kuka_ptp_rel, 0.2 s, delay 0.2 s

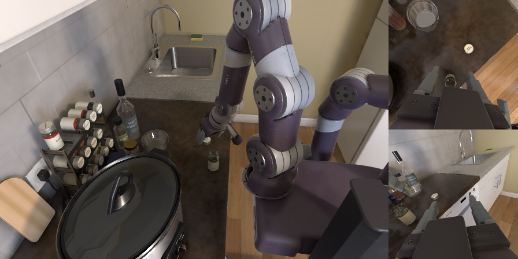R joints -49 31 63 91 0 -86 5, 370 164 93, 65 74 -16, 74 -67 -8, 75. L joints 38 5 18 148 3 -17 -2, 286 367 144, 35 29 -89, 62 -79 -1, 67. Torso joints 800. Camera -381 305 738, 76 13 -64, 15 -99 -3

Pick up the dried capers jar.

R: PTP_REL {A1 -0.02, A2 0.39, A3 0.01, A4 -0.44, A5 -0.02, A6 -0.26, A7 0.02}
L: PTP_REL {A1 -0.09, A2 0.10, A3 0.39, A4 -0.06, A5 0.12, A6 -0.42, A7 -0.02}
